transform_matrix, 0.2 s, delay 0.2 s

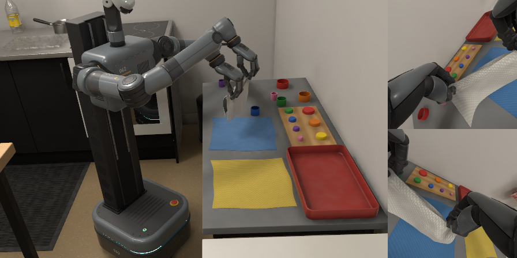R 534 126 177, -1 -1 -100, 98 22 -1, 0, tips 17 39 122, 24 50 125, 6 48 125, -13 48 121. L 485 304 180, -1 0 -100, -98 -22 1, 0, tips 19 -52 118, 25 -65 126, 6 -63 123, -14 -58 121. Base. Camera 1247 -1025 829, -54 67 -51, 80 60 -7
right matrix: -0.218 0.976 -0.009 0.534 0.976 0.218 -0.007 0.126 -0.005 -0.010 -1.000 0.177; gripper: 0.000; thumb: 0.017 0.039 0.122; index: 0.024 0.050 0.125; middle: 0.006 0.048 0.125; ring: -0.013 0.048 0.121
left matrix: 0.216 -0.976 -0.014 0.485 -0.976 -0.217 0.003 0.304 -0.006 0.013 -1.000 0.180; gripper: 0.000; thumb: 0.019 -0.052 0.118; index: 0.025 -0.065 0.126; middle: 0.006 -0.063 0.123; ring: -0.014 -0.058 0.121
base: 0.000 0.000 0.000

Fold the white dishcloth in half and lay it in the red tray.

right matrix: -0.219 0.976 -0.009 0.534 0.976 0.218 -0.007 0.125 -0.005 -0.010 -1.000 0.176; thumb: 0.022 0.072 0.104; index: 0.022 0.026 0.112; middle: 0.006 0.036 0.118; ring: -0.013 0.048 0.120
left matrix: 0.217 -0.976 -0.014 0.486 -0.976 -0.217 0.003 0.304 -0.006 0.013 -1.000 0.180; thumb: 0.022 -0.073 0.106; index: 0.023 -0.037 0.115; middle: 0.006 -0.056 0.120; ring: -0.014 -0.059 0.121
base: 0.009 -0.001 -0.247
